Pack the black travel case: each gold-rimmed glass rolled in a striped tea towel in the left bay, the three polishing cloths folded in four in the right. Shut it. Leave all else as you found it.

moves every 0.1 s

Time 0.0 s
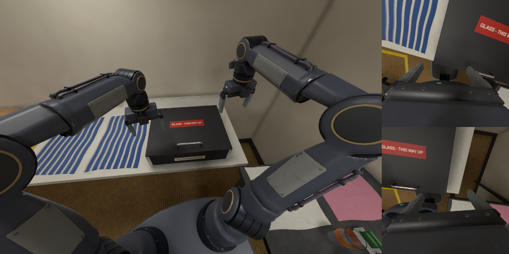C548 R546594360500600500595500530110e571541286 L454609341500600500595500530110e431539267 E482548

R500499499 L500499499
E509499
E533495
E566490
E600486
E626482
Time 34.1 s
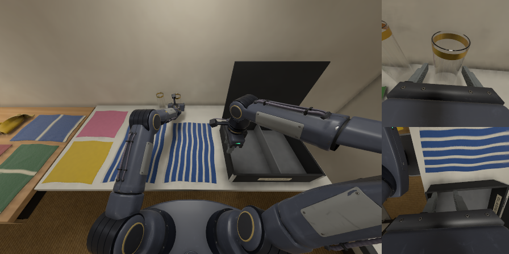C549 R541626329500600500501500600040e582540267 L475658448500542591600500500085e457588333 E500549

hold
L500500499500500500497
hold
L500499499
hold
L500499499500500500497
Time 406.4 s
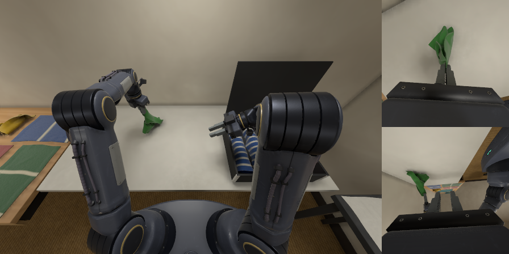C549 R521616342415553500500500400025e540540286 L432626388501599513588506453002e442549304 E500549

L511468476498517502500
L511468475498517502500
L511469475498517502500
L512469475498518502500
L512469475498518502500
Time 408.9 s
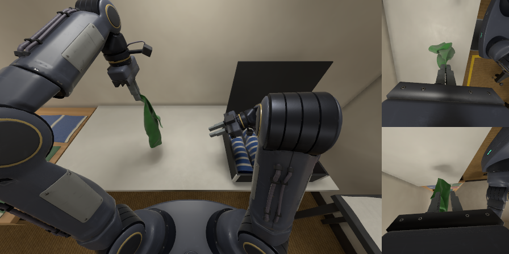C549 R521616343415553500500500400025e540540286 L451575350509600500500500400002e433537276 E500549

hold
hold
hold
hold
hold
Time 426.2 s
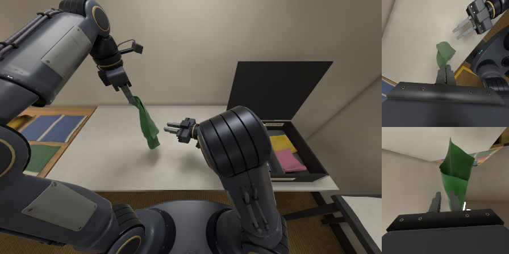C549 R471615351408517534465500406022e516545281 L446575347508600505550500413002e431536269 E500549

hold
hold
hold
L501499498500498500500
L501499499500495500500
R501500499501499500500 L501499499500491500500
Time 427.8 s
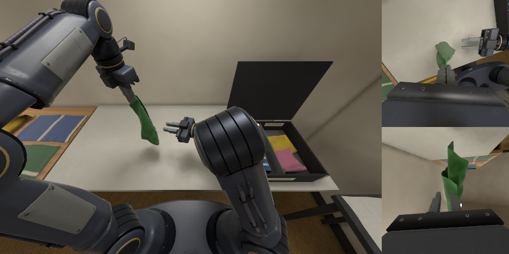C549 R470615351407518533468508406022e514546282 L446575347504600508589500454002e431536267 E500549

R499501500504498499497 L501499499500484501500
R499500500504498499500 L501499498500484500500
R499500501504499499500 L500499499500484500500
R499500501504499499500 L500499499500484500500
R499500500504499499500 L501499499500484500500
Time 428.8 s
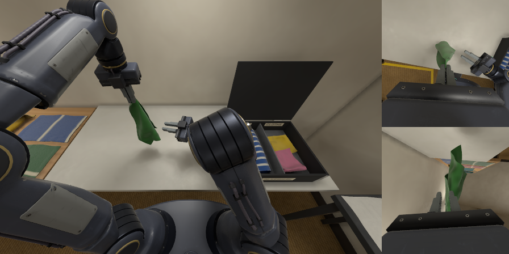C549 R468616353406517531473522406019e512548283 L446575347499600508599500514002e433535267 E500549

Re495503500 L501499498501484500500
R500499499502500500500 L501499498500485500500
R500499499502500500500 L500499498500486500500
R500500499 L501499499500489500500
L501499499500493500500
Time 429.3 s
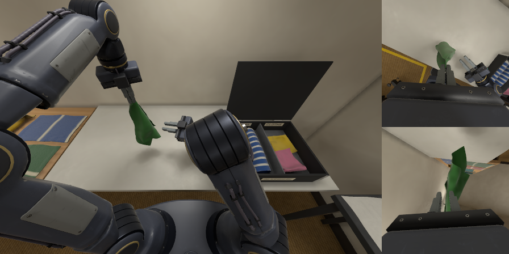C549 R467616353406517531474525407019e510548283 L446575347497600508592500538002e433535267 E500549

hold
L501499499500499500500
hold
hold
hold
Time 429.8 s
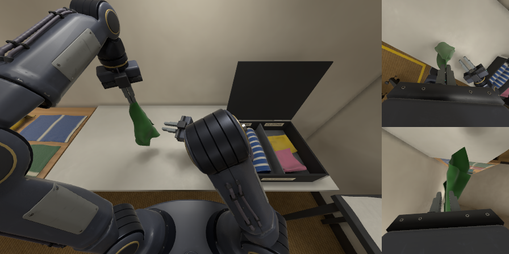C549 R467616353406517531474525407019e510549283 L446575347496600508591500542002e434535267 E500549

hold
hold
hold
hold
hold
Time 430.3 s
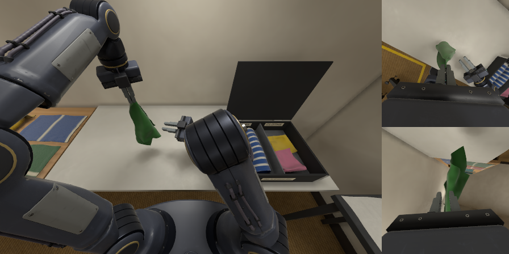C549 R467616353406517531474525407019e510549283 L446575347496600508591500542002e434535267 E500549

hold
hold
hold
hold
R501499500501499500500
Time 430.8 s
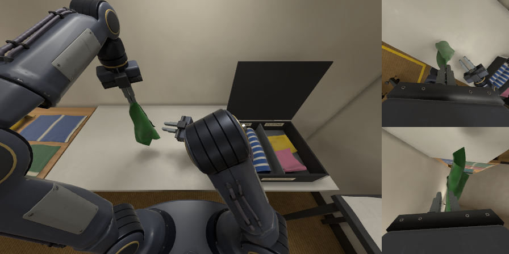C549 R467616353406517531474525407019e510549283 L446575347496600508591500542002e434535267 E500549

R499500500501497500500
R498501501501495500500
R496501502501491501500
R495501503501488501500
R495502504502487501500
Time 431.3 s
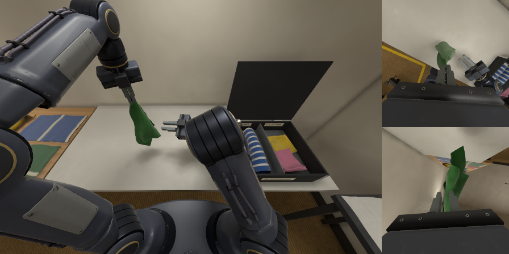C549 R465617354403516519486527405019e510552290 L446575347496600508591500542002e434535267 E500549

R495502503502486501500
R495502503502486501500e497516521
R495502503502487501500e496516520
R495502502502488501500e498515518
R494502502501490501500
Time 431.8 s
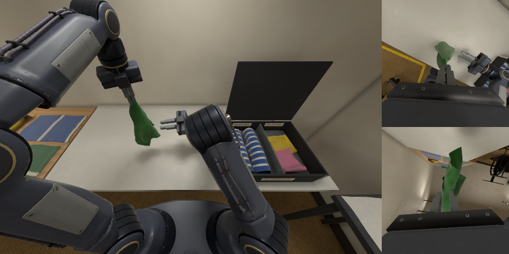C549 R462619356401514495509530405019e510559300 L446575347496600508591500542002e433535267 E500549

R492502500501494501500
R489501498
R488500498500499500500
R488501498
R488501498
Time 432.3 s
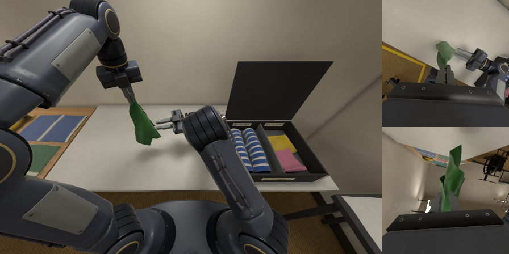C549 R457620357402514489515530406019e508562302 L446575347496600508591500542002e434535267 E500549

R489501497
R491500498e493503497
R494500498
hold
R500499499500500500497
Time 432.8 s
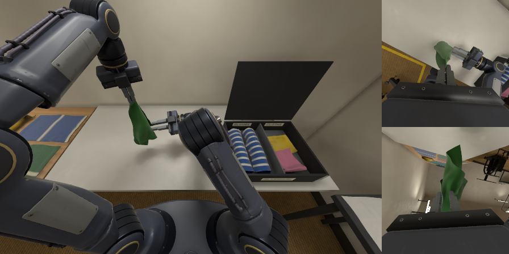C549 R452620356402514489515530406019e506563301 L446575347497600508591500542002e434535267 E500549

hold
hold
R501499499501500500508
hold
hold
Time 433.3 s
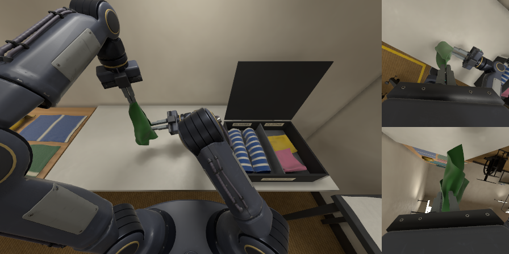C549 R452620356402514489515531406016e506563301 L446575347496600508591500542002e434535267 E500549

hold
hold
hold
hold
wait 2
R500500500500500501492
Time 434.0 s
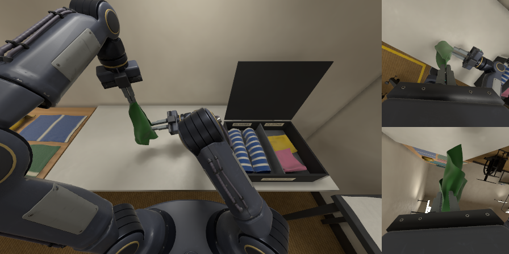C549 R452620356402514489515531406017e506563301 L446575347496600508591500542002e434535267 E500549

R500500502500500501492
R500500502500500500492
R500499502500500500495
hold
R500500499500501500495
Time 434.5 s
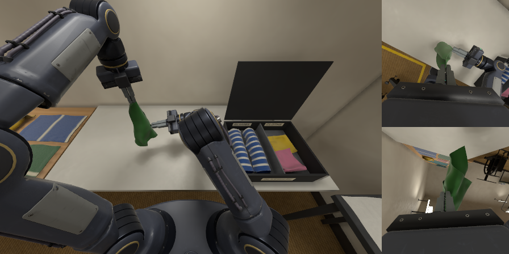C549 R452620357402514489514531406002e506564302 L446575347496600508591500542002e434535267 E500549

hold
R501499499
hold
hold
hold
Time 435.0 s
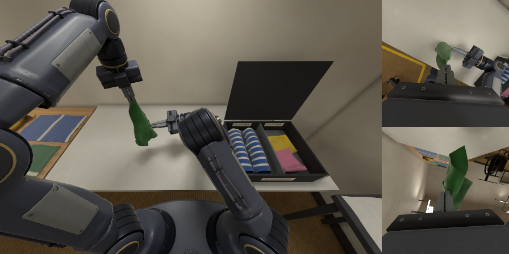C549 R451621357401514490514531406002e506564302 L446575347496600508591500542002e434535267 E500549

hold
hold
hold
hold
R503499499499500499500 L501500499500502500500
R505499500498501497500 L501500500500505500500
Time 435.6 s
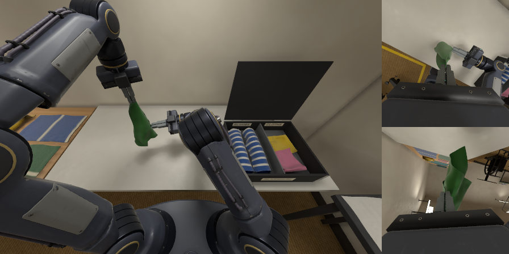C549 R452621357402514490514530406002e506563302 L446575347497600508591500541002e434535267 E500549

R509499502496503495500 L501501501499510499500
R512498502494505494500 L501502502499513499500
R514498503492505493500 L501502503499515499500
R516498503491506491500 L501502503498517499500
R518498504491506490500e501492492 L501503504498518499500
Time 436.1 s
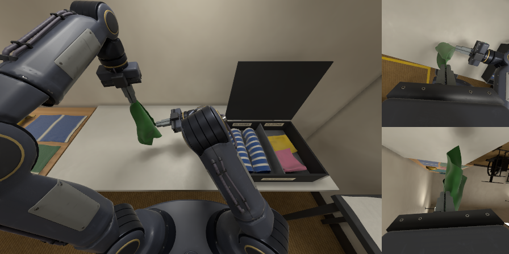C549 R457620359403524495510519402002e508559299 L446576348500600506598499521002e434535270 E500549

R517499504491506491500e500494492 L501503503499518499500
R516499503492506491500e501494493 L501502503499517498500
R517498504492505490500e502494493 L501502503498518498500
R518496504494504489500e501495494 L501502503498518499500
R518495505496503488500 L501503504499518499500
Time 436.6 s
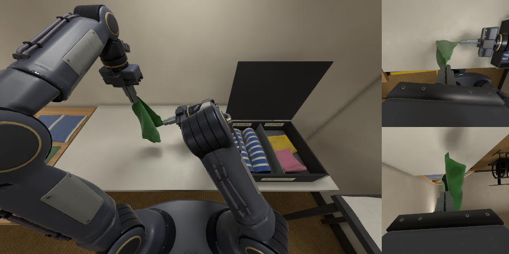C549 R466620362409540500502502400002e509556295 L446578351504600502599496488002e435536274 E500549

R517494504498501488500 L501504504500517499500
R518494505500500487500 L501505505500517499500e505501508
R518494505500500487500 L501505507501517499500
R518494504500500487500 L501505508501518500500
R518494504500500487500 L500506507502518500500
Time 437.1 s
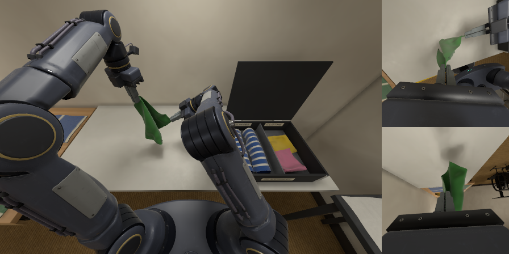C549 R476617365422562500500500400002e508554292 L446581355506600500589495454002e436537278 E500549

R518493505500500487500 L501506507502517499500
R518493505500500487500e495504500 L501506507502517499500
R517493505500500487500 L501506508501517500500
R517491506500500487500 L500506508501518500500
R517489506500500487500 L501506508501518499500
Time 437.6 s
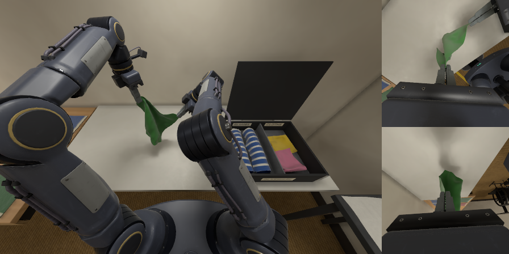C549 R484614367437578500500500400002e507555292 L446584359507600500572495431002e437538282 E500549

R517488506500500488500 L501506508502518499500
R516488507500500488500 L502506508502518499500
R515487507500500488500 L503508510502517500500
R515487507500500488500 L504509513501517500500
R516486507500500488500 L505510515501518500500
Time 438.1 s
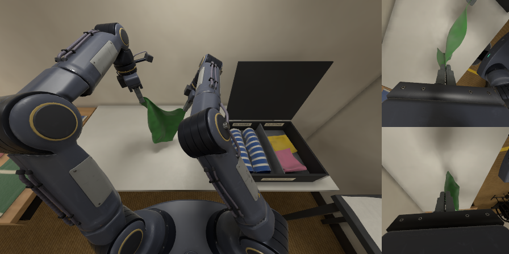C549 R493607372458591500500500400002e507557294 L447589365509600500543496410002e437540287 E500549

R516487507500500488500 L506510516502518500500
R516487507500500488500e500509511 L507511516502517500500
R515486506500500489500 L506510515502517500500
R514487506500500489500 L506510516502517500500
R513489505500500490500 L506509514502515500500
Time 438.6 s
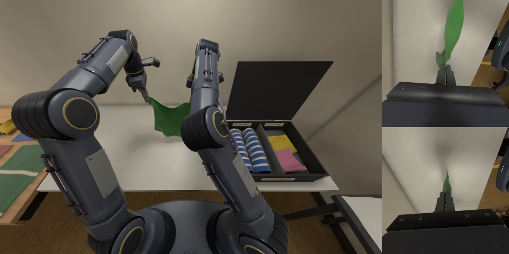C549 R501600376479598500500500400002e508560300 L450595374509600500512499401002e439544296 E500549

R510492503500500493500 L505507511502511500500
R507494502500500496500 L503504506501508500500
L502502502
hold
hold
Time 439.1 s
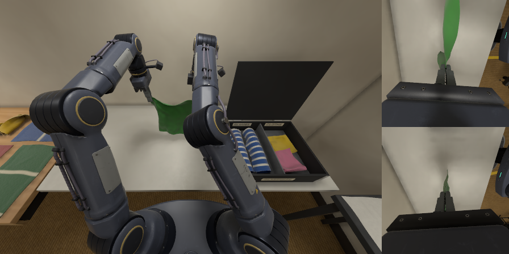C549 R504597377486599500500500400002e509561302 L451598378509600500500500400002e440547299 E500549

hold
hold
hold
hold
hold
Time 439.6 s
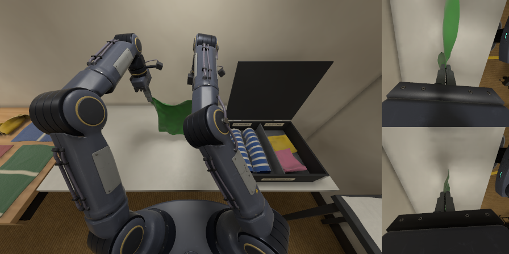C549 R504597377486599500500500400002e509561302 L451598378509600500500500400002e440547299 E500549

hold
hold
hold
hold
hold
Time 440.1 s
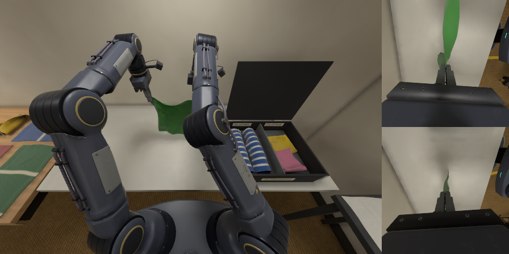C549 R504597377486599500500500400002e509561302 L451598378509600500500500400002e440546299 E500549

hold
hold
hold
hold
hold
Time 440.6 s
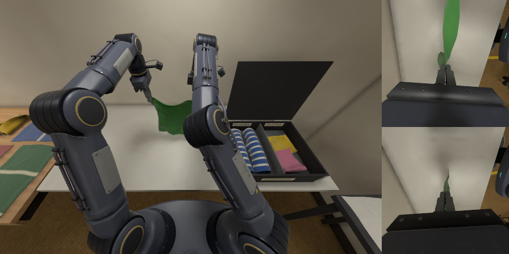C549 R504597377486599500500500400002e509561302 L451598378509600500500500400002e440546299 E500549

hold
hold
hold
hold
hold
R502501503502501500500 L500500503502501500500
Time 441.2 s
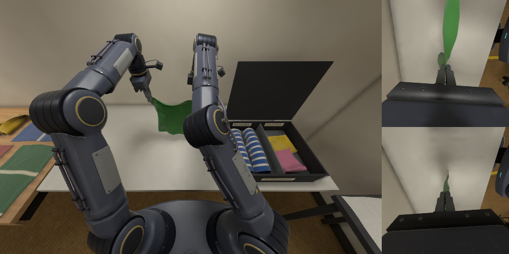C549 R504597377486599500500500400002e509561302 L451598378509600500500500400002e440546299 E500549

R503502509504500501500 L498502509504501499500
R505505515506500503500 L496505515506500498500
R506507519507500504500 L496506519507500497500
R506508518507500504500 L496508518508500497500
R505509514507500503500 L496510514507500498500
